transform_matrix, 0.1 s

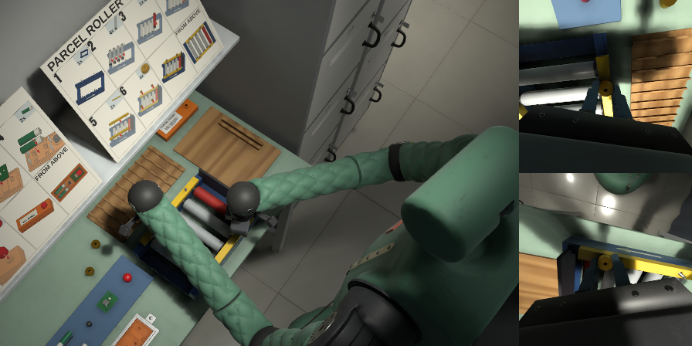R 505 27 82, 0 0 -100, -52 85 0, 24. L 690 197 83, 0 2 -100, 97 -23 0, 23. Base. Camera 129 504 1742, 25 -35 -90, -75 -66 5
right matrix: -0.852 -0.524 0.000 0.505 -0.524 0.852 -0.005 0.027 0.003 -0.004 -1.000 0.082; gripper: 0.024
left matrix: 0.233 0.972 0.001 0.690 0.972 -0.233 0.016 0.197 0.016 -0.002 -1.000 0.083; gripper: 0.023
base: 0.000 0.000 0.000

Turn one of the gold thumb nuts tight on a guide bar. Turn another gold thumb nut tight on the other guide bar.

right matrix: -0.999 -0.041 0.002 0.505 -0.041 0.999 -0.001 0.028 -0.001 -0.001 -1.000 0.082; gripper: 0.014
left matrix: 0.679 0.734 0.008 0.690 0.734 -0.679 0.013 0.198 0.014 -0.003 -1.000 0.084; gripper: 0.014
